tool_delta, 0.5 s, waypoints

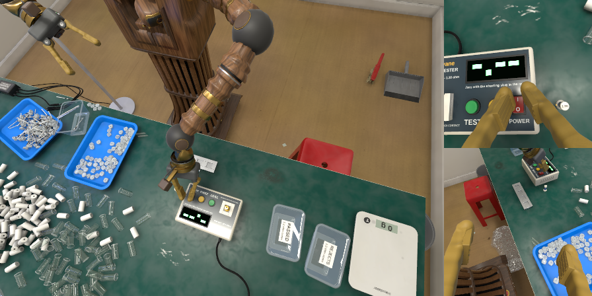R -443 440 484, 62 64 -45, -74 28 -62, 100. L -170 667 124, -9 83 -54, -99 0 17, 10. Camera 757, -8 92 38, 100 9 0

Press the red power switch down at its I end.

R500500500500500500500 L499501406500501501590
